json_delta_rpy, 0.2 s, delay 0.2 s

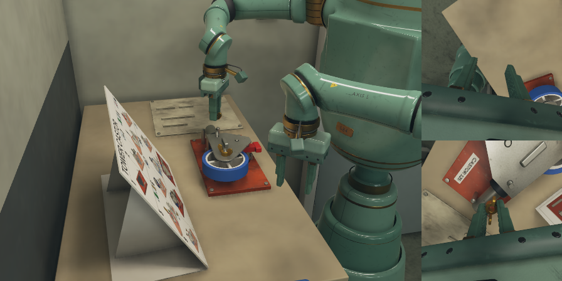R 403 -261 124, 0 -1 -100, 76 65 0, 19. L 448 156 145, -1 0 -100, 54 -84 0, 49. Base. Camera 938 689 625, -42 -77 -47, -88 48 0

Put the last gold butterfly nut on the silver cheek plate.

{"right": {"position": {"x": 3.8, "y": 8.7, "z": -6.7}, "rotation": {"roll": 0.2, "pitch": 0.1, "yaw": 0.7}, "grip": 0.00}}
